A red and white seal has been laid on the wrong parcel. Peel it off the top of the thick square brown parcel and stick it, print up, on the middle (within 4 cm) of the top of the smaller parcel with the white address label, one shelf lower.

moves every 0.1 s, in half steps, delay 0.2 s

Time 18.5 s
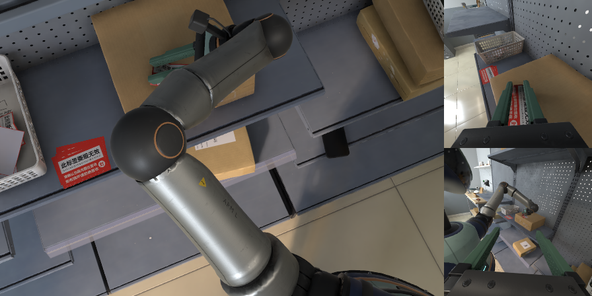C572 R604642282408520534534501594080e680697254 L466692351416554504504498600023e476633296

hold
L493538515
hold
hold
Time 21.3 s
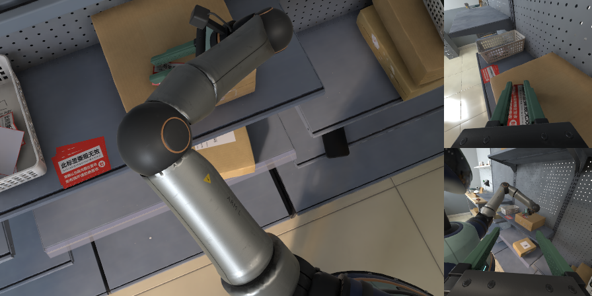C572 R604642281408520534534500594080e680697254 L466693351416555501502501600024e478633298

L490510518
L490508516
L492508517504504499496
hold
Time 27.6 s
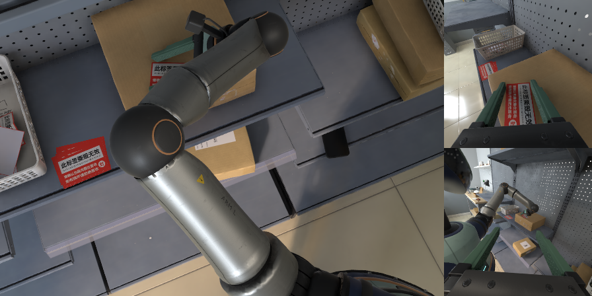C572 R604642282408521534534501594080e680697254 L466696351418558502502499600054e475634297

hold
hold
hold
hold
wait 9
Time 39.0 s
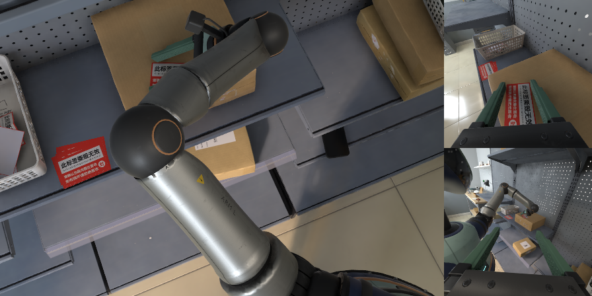C572 R604642282408521534534501594080e680697254 L466696351418558502502499600054e475634297

hold
hold
hold
hold
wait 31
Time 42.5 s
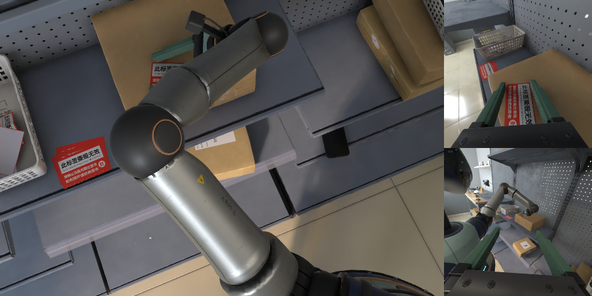C572 R604642282408521534534501594080e680697254 L466696351418558502502499600054e475634297

hold
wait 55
L496530499497500493510
L496528499497500493506
hold
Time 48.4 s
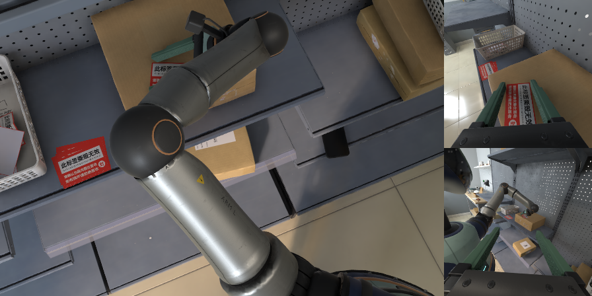C572 R604642282408521534534501594080e680697254 L466696351418558502502499600054e475634297

hold
L494530501
L492528500
L490528500
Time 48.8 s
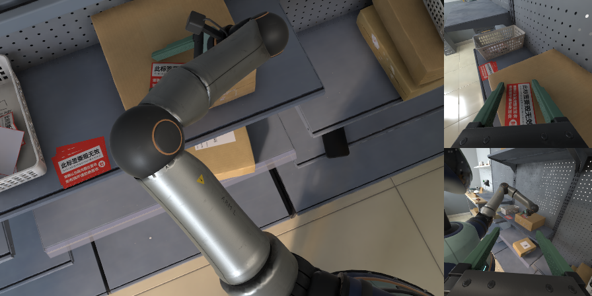C572 R604642282408521534534501594080e680697254 L466696351418557502502499600060e475634297

hold
L494530501
hold
hold
hold
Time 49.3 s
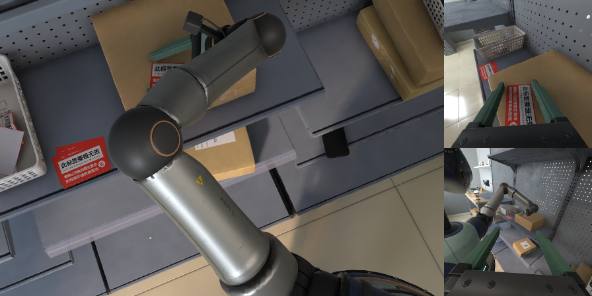C572 R604642282408521534534501594080e680697254 L465696351418557502502499600060e475634297

hold
L494528501498500491497
hold
L496530501497500493496
hold
L496528499497500493490
L496528499497500493490
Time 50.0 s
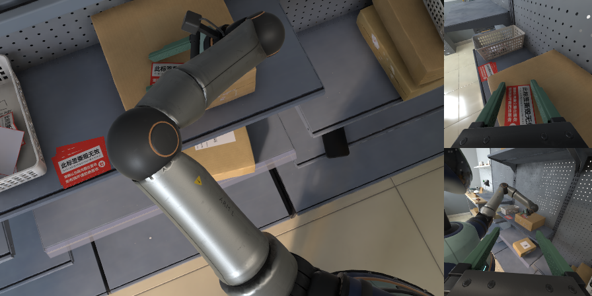C572 R604642282408521534534501594080e680697254 L464696351418558502502499600055e475634297

L496530499497500493490
hold
L496530499498500491500
hold
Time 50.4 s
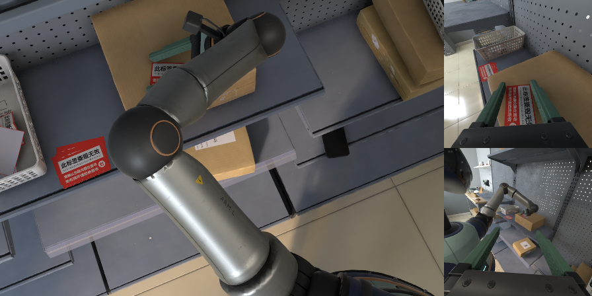C572 R604642282408521534534501594080e680697254 L465696351418557502502499600054e475634297

hold
hold
hold
hold
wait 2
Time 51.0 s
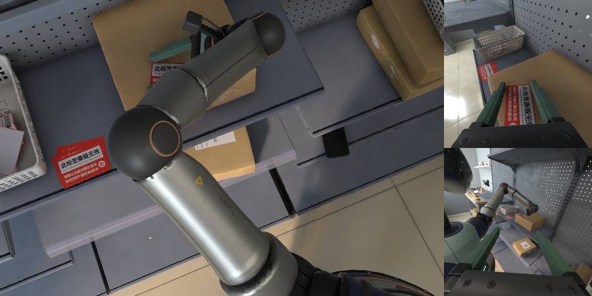C572 R604642282408521534534501594080e680697254 L465696351418557503503499600054e475634297

hold
hold
hold
hold
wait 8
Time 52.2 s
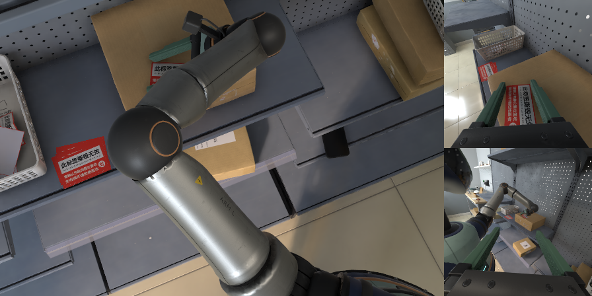C572 R604642282408521534534501594080e680697254 L465696351418557503503499600054e475634297

hold
hold
hold
hold
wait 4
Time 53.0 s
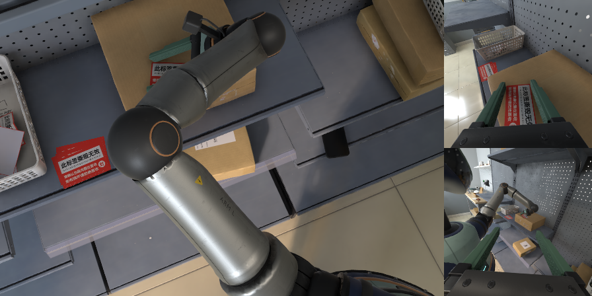C572 R604642282408521534534501594080e680697254 L465696351418557503503499600054e475634297

hold
hold
hold
hold
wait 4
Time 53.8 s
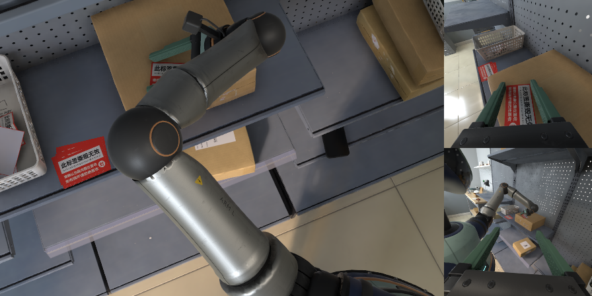C572 R604642282408521534534501594080e680697254 L465696351418557503503499600054e475634297

hold
hold
hold
hold
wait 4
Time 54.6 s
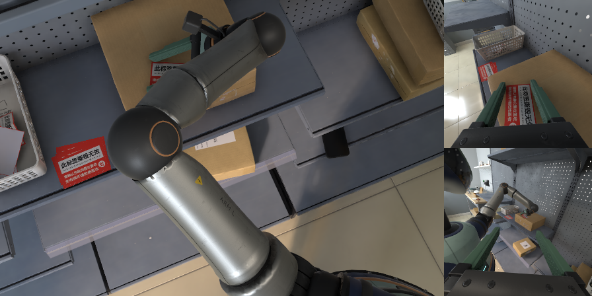C572 R604642282408521534534501594080e680697254 L465696351418557503503499600054e475634297

hold
hold
hold
hold
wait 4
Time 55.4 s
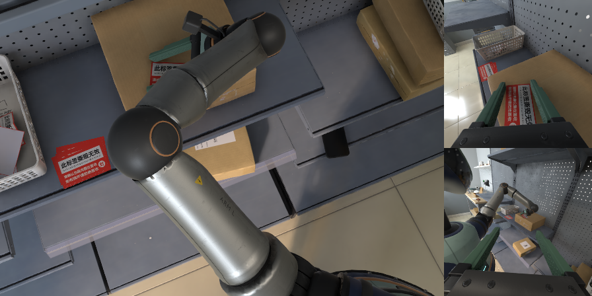C572 R604642282408521534534501594080e680697254 L465696351418557503503499600054e475634297

hold
hold
hold
hold
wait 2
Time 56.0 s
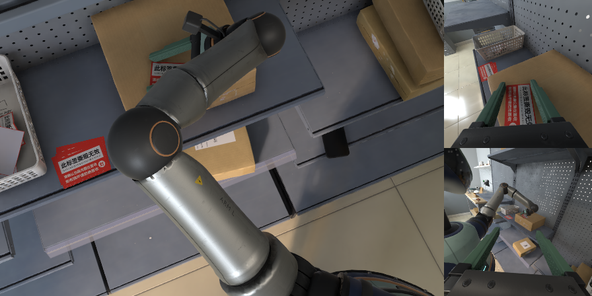C572 R604642282408521534534501594080e680697254 L465696351418557503503499600054e475634297

hold
hold
L496530499497500493495
hold
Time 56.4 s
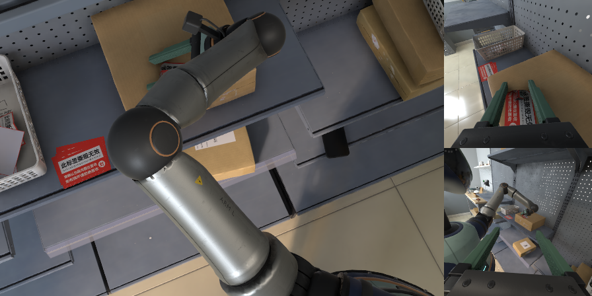C572 R604642282408521534534501594080e680697254 L465696351418557502503499600045e475634297

hold
hold
hold
hold
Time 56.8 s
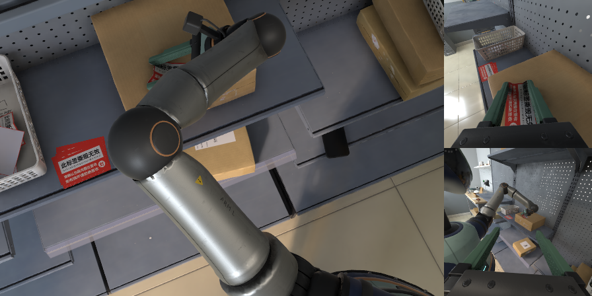C572 R604642282408521534534501594080e680697254 L465696351418557502503499600040e475634297

L496528501498500491497
hold
L496528501497500493497
L496526501
L496526501497500493497
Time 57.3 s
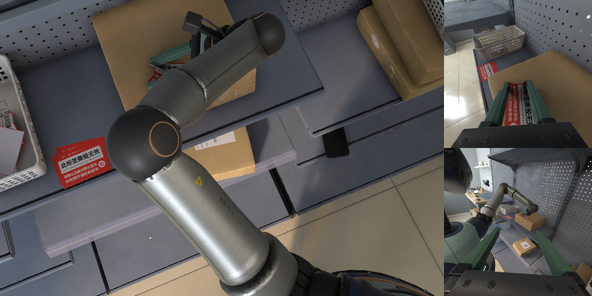C572 R604642282408521534534501594080e680697254 L465696351418558502502499600037e475634297

hold
hold
hold
hold
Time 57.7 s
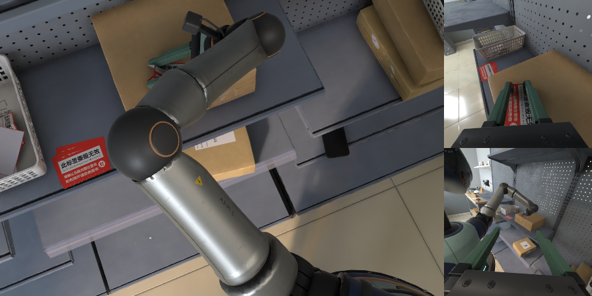C572 R604642282408521534534501594080e680697254 L465696351418558502502499600031e475634297

hold
hold
hold
hold
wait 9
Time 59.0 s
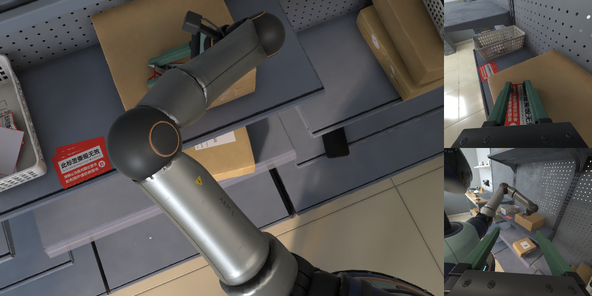C572 R604642282408521534534501594080e680697254 L464696351418558502502499600031e475634297

hold
hold
hold
hold
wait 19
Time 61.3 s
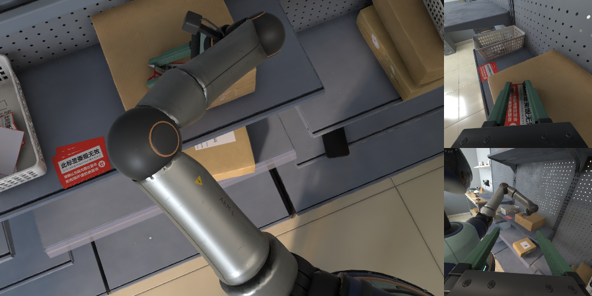C572 R604642282408521534534501594080e680697254 L464696351418558502502499600031e475634297

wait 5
L496526499497500493497
hold
hold
hold
hold
L496526501497500493497
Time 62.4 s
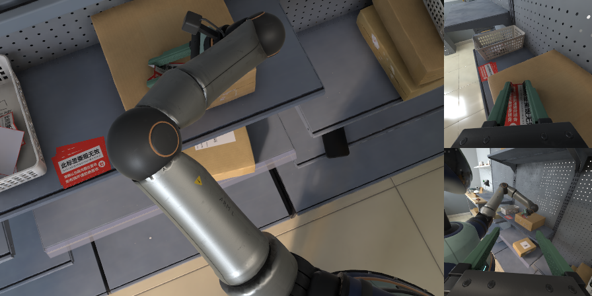C572 R604642282408521534534501594080e680697254 L464696351418558502502499600031e475634297

hold
L498526502497500493497
hold
L498526502497500493497
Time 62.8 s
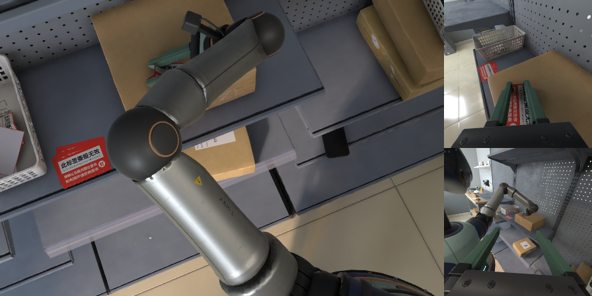C572 R604642282408521534534501594080e680697254 L464696351418558502502499600024e475634297

hold
L498526502
L498526502497500493497
hold
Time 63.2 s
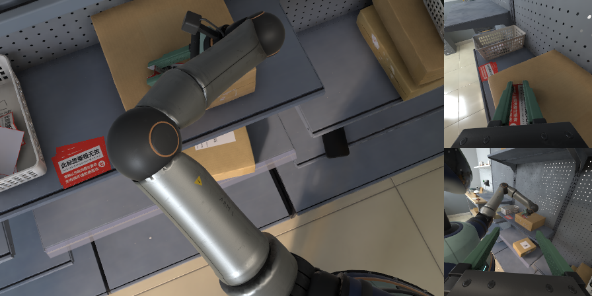C572 R604642282408521534534501594080e680697254 L464696351418558502502499600021e475634297

hold
hold
L496530501
L497534503
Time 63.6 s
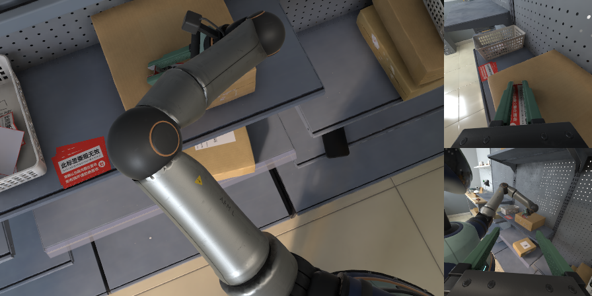C572 R604642282408521534534501594080e680697254 L464696351418558502502499600018e475634297

L497536505497500493503
L496538507
L496538509
L496540509498502491497
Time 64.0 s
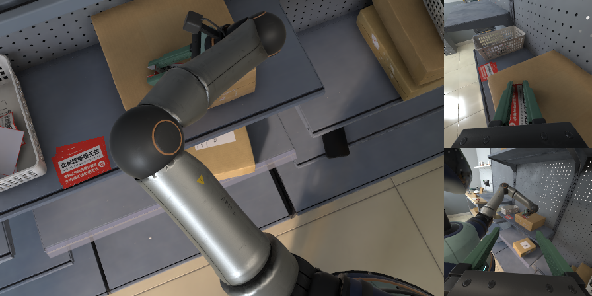C572 R604642282408521534534501594080e680697254 L465696352418557502502499600022e475634298

L495540513
L496540516
L496540518
L494540515
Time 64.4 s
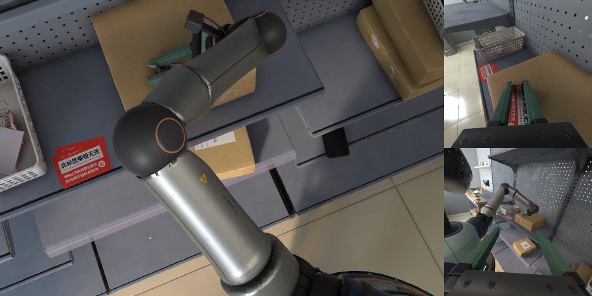C572 R605642281408520534534500594080e680697254 L465696352417556502502499600023e476634298

L492540506496500489500
L493540503
hold
hold
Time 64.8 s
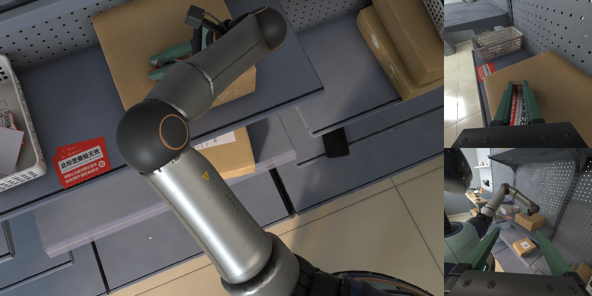C572 R605642281408520534534500594080e680697254 L465696354418557502502499600019e477635299

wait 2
L493538503
L494528501
L492520500
L492514498
L492510498
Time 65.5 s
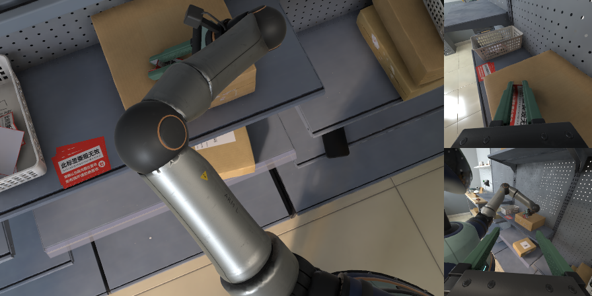C572 R604642282408521534534501594080e680697254 L465696354418558502502499600019e477634299

L492508498
L492506498
L494504499
hold
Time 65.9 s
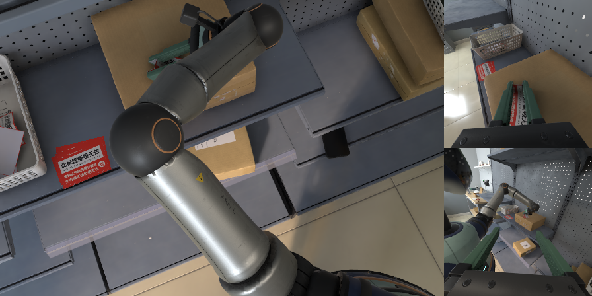C572 R604642282408521534534501594080e680697254 L465696354420560502502500600019e475634298

hold
L498504500500500500497
L498502500
L498500500
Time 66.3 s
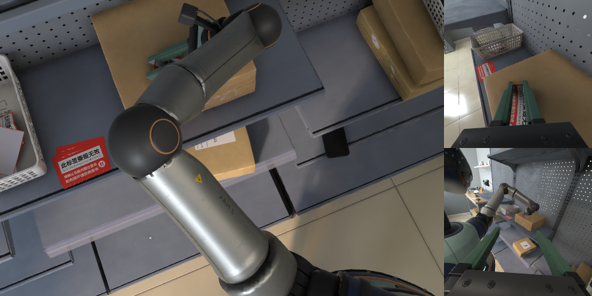C572 R604642282408521534534501594080e680697254 L464696354420560502502500600019e475634297

L498496500
L500494500
L500494500
hold
